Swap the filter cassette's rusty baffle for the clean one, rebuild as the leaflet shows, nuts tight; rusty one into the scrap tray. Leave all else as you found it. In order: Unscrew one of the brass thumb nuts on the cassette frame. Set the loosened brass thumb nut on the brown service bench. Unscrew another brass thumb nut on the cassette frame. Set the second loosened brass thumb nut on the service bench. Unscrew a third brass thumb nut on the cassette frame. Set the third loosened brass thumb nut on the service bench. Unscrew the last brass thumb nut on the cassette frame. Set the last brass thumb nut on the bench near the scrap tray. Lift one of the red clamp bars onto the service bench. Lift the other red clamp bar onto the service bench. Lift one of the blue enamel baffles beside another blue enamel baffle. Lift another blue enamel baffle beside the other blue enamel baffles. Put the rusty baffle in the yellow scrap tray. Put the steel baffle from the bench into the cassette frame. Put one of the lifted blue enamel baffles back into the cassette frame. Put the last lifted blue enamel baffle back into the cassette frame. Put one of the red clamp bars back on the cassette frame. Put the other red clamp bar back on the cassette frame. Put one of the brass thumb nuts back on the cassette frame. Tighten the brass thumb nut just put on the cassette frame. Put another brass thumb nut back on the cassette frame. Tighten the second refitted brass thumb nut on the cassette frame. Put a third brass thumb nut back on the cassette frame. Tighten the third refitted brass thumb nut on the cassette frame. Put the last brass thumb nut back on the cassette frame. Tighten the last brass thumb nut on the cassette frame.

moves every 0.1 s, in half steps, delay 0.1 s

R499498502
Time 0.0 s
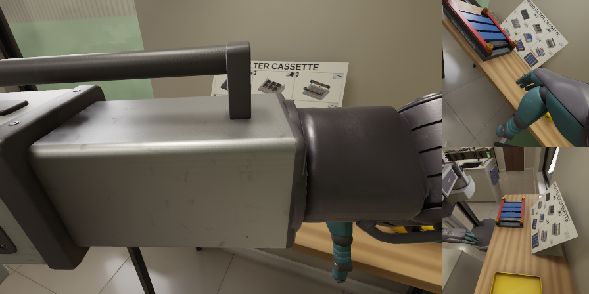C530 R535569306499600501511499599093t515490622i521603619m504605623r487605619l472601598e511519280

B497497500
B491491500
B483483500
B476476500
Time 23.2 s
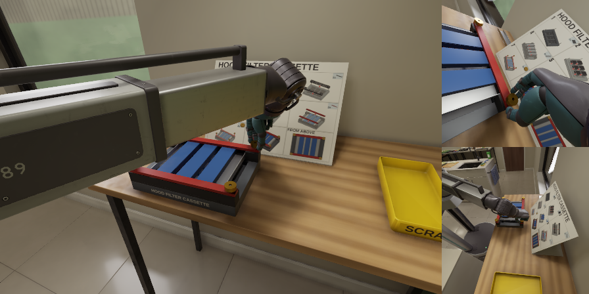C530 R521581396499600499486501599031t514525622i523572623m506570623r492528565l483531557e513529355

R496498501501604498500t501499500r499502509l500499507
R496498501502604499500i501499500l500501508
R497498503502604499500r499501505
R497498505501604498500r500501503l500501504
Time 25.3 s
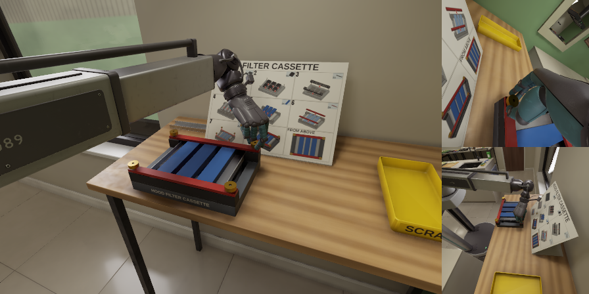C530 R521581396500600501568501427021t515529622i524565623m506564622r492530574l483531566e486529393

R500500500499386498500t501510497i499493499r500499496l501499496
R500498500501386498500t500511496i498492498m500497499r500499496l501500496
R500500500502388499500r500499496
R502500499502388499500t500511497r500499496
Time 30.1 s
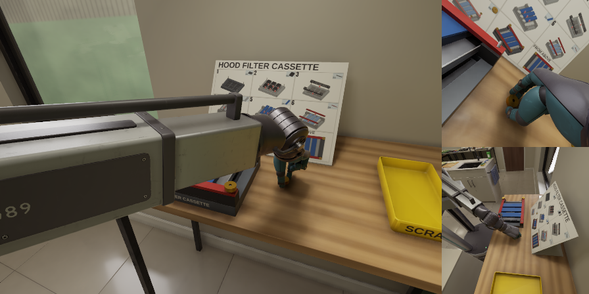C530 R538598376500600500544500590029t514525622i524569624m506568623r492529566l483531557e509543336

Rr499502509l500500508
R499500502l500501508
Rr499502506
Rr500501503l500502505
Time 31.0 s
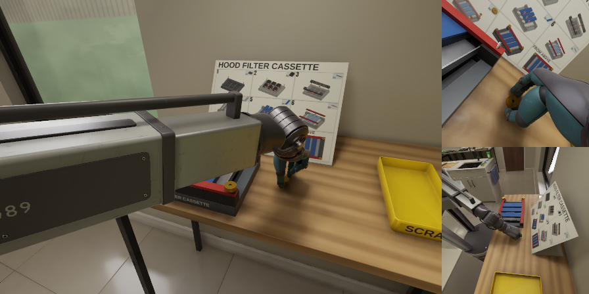C530 R538597376500600500544500590036t515522622i524573623m506573623r491531578l482532570e509542336

R499426502500532500500
R493420504500538500500
R486426510500540500500
R468444521500542500500
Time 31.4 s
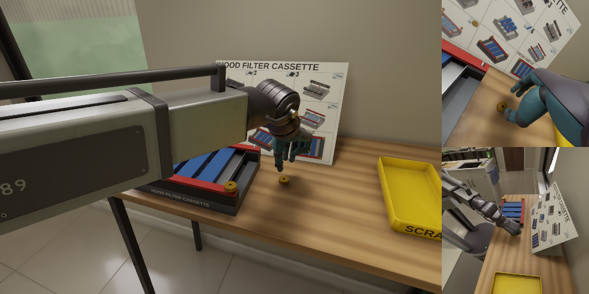C530 R537583376500600500562500579036t515522622i524573623m506573623r491531578l482532570e503530337

R447464533500544500500
R425482545500546500500
R409494553500550500500
R398498560500554500500
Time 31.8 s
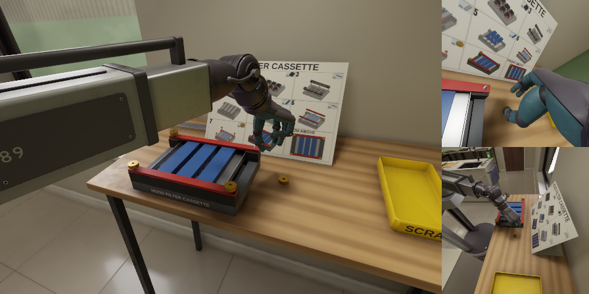C530 R526574383500600500585500553036t515522622i524573623m506573623r491531578l482532570e487523347

R391498566501556502500
R389498567501558502500
R389500567501560502500
R389500567501558502500
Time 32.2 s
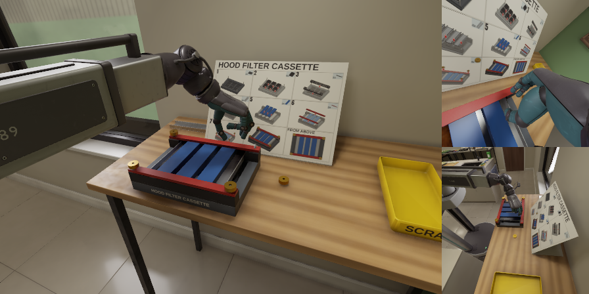C530 R506573395500600500598500519036t515522622i524573623m506573623r491531578l482532570e464522367

R389498567501558502500
R389498565501558502500
R391500564499558502500
R396500561499556504500
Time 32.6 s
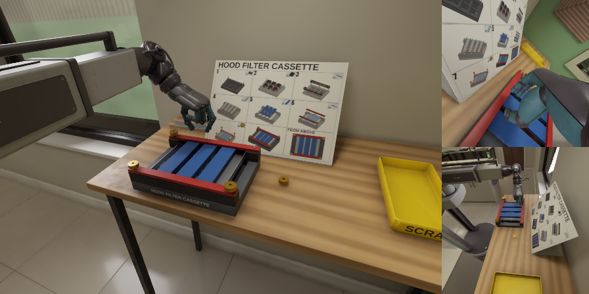C530 R478572411501600501595499469036t515522622i524573623m506573623r491531578l482532570e443522392

R409500555499548504500
R438500539499534504500
R465502524499520504500
R484502510
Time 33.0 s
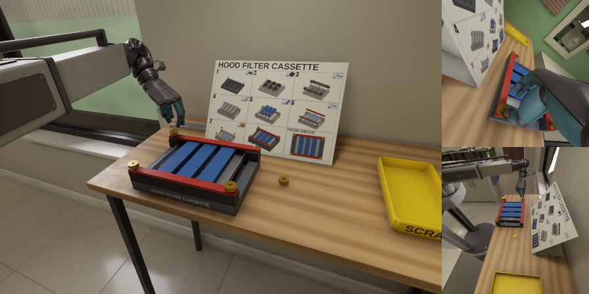C530 R459572422501600500578499437036t515522622i524573623m506573623r491531578l482532570e430521412

R497500503501502502500
R502500501
hold
hold
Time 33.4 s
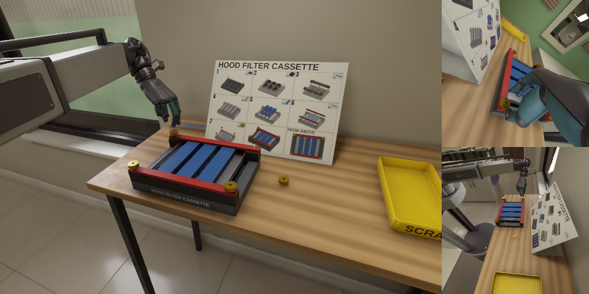C530 R456572424501600500576500434036t515522622i524573623m506573623r491531578l482532570e429521414

hold
R502500499
R504502499
hold
hold
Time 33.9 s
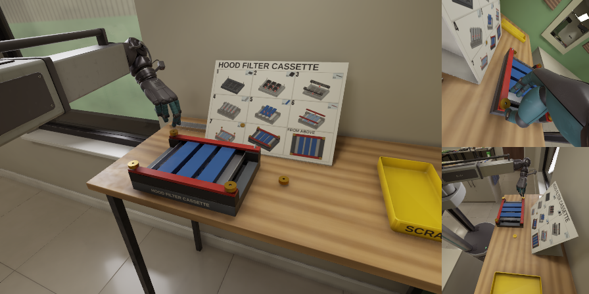C530 R457572423500600500576500435036t515522622i524573623m506573623r491531578l482532570e430521414

hold
R502510499
R502522499
R502532499500502500500
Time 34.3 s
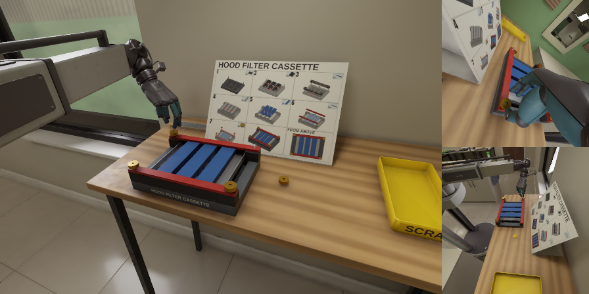C530 R457574423500600500576500435036t515522622i524573623m506573623r491531578l482532570e430522414

R502534499t500502500i499494499m501499500
R502530499t500505500i499491499m501495500
R502520499t500509500i500492500m500492500
R502510499t500505500i500496500m500495500
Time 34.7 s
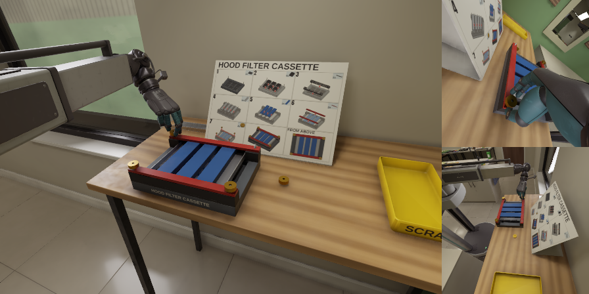C530 R457581423500600500575500434029t515525622i523567623m507570623r491531578l482532570e430528414

Rt500504500i500502500m500495500
Rt500501500i500497500m500499500
Rt500506498i499495499m500498499r500500498l501500499
Rt500507498i499494499m500498499r500499496l502499496
Rt500506498i499496499
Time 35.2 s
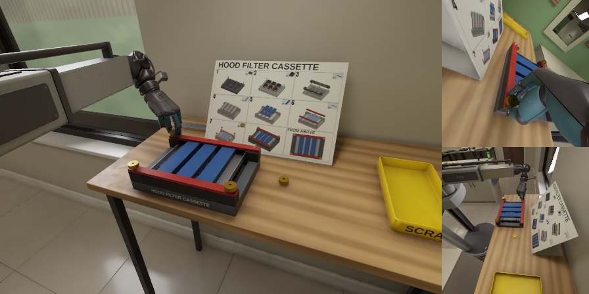C530 R457581423500600500575500434022t515529622i524565623m506566623r491531577l482532569e430529414

R500500500500492500500t501507498m500497499r500499496l501499496
R500500500500450500500t501508498i500495499r500499496l501499496
R502500501498406501500t500509498i500494499m500496499r500499496
R502498499500388500500t499509497i499494499m500495498r500499496l501500496
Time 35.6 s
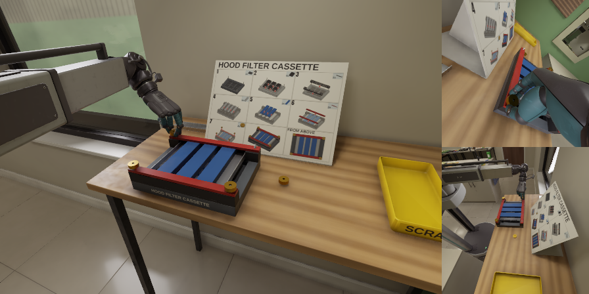C530 R457581423500600500590501456021t516530622i524565623m507566623r491530573l483531564e428529410

R502498499500384500500t499510497i499494499m499494498r500499496l501500497
R502500499501382498500t499511497r500499496l501500497
R502500499501382498500r500499496l501500497
R502498499502386499500t499511496r500500496
